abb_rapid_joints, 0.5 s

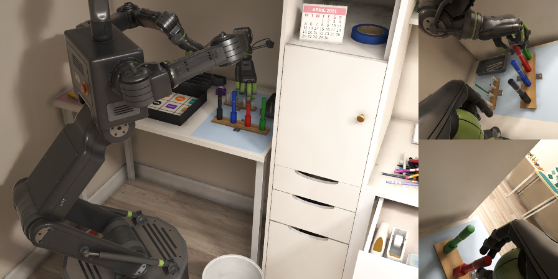R joints 98 -2 -114 53 -78 112 -17, 524 -83 139, -1 0 -100, -40 -92 0, 19, tips 15 29 125, 24 62 125, 6 63 125, -10 42 57, -22 41 52. L joints 82 47 -74 134 59 -85 65, 403 102 194, 0 -1 -100, -94 34 0, 8, tips 15 -30 125, 16 -63 126, 6 -43 74, -10 -40 66, -22 -39 59. Torso joints 352. Base. Camera -402 -1419 1006, 41 73 -55, 87 -49 0
T_ROB_R: MoveAbsJ [98.4,-1.5,-113.9,53.4,-78.3,111.9,-17.0], vmax, fine, tool0;
T_ROB_R: g_MoveTo 18.9;
T_ROB_R: Set_thumb [14.8,28.7,124.5];
T_ROB_R: Set_index [23.8,62.3,125.5];
T_ROB_R: Set_middle [6.3,63.0,125.3];
T_ROB_R: Set_ring [-9.7,42.4,56.6];
T_ROB_R: Set_little [-21.8,41.3,51.6];
T_ROB_L: MoveAbsJ [82.2,46.6,-74.5,133.8,58.9,-85.1,65.4], vmax, fine, tool0;
T_ROB_L: g_MoveTo 8.1;
T_ROB_L: Set_thumb [15.5,-30.2,124.6];
T_ROB_L: Set_index [15.5,-63.1,125.7];
T_ROB_L: Set_middle [6.4,-43.4,74.2];
T_ROB_L: Set_ring [-10.1,-40.3,65.6];
T_ROB_L: Set_little [-21.5,-39.1,59.5];
Set_torso [351.7];
Set_base [0.0,0.0,0.0];

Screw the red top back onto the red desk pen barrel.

T_ROB_R: MoveAbsJ [106.3,14.0,-115.3,94.1,-106.7,88.5,-54.8], vmax, fine, tool0;
T_ROB_R: g_MoveTo 22.0;
T_ROB_R: Set_thumb [14.8,28.0,124.5];
T_ROB_R: Set_index [23.8,65.5,125.5];
T_ROB_R: Set_middle [6.3,65.8,125.4];
T_ROB_R: Set_ring [-9.6,41.1,64.1];
T_ROB_R: Set_little [-21.5,39.7,58.0];
T_ROB_L: MoveAbsJ [82.3,46.6,-74.5,133.8,59.0,-85.2,65.3], vmax, fine, tool0;
T_ROB_L: g_MoveTo 8.0;
T_ROB_L: Set_index [15.4,-62.8,125.6];
T_ROB_L: Set_middle [6.4,-43.3,73.5];
T_ROB_L: Set_ring [-10.1,-40.3,65.3];
T_ROB_L: Set_little [-21.3,-39.1,59.5];
Set_base [0.1,0.0,0.0];
